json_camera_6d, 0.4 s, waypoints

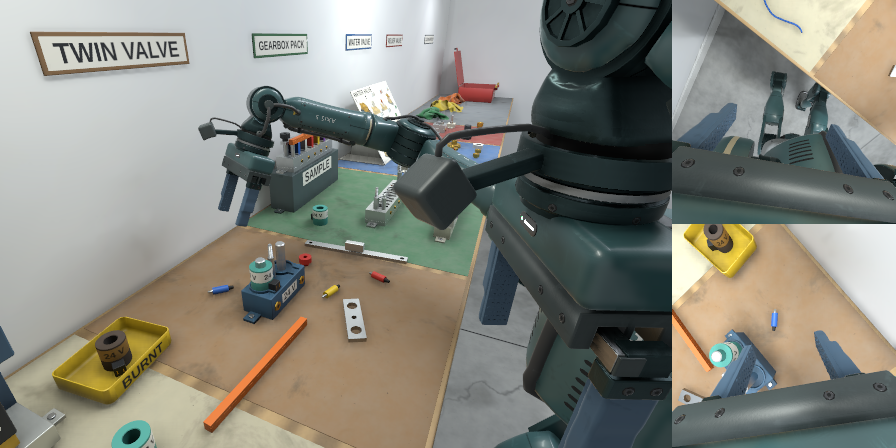R -196 -23 719, -33 92 19, -60 -36 71, 72. L 125 95 245, 0 89 45, 2 -45 89, 110. Base. Camera 453, 0 -89 -45
{"right": {"position": [-0.196, -0.023, 0.719], "rotation": [-0.725, -0.117, -0.678, -0.605, -0.363, 0.709], "gripper": 0.072}, "left": {"position": [0.125, 0.095, 0.245], "rotation": [-1.000, -0.014, 0.021, 0.025, -0.450, 0.893], "gripper": 0.110}, "base": [0.000, 0.000, 0.000]}

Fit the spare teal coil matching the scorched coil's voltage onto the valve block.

{"right": {"position": [-0.119, -0.080, 0.832], "rotation": [-0.737, -0.065, -0.673, -0.611, -0.360, 0.705], "gripper": 0.072}, "left": {"position": [0.125, 0.095, 0.245], "rotation": [-1.000, -0.015, 0.021, 0.025, -0.450, 0.893], "gripper": 0.110}, "base": [0.000, 0.000, 0.000]}
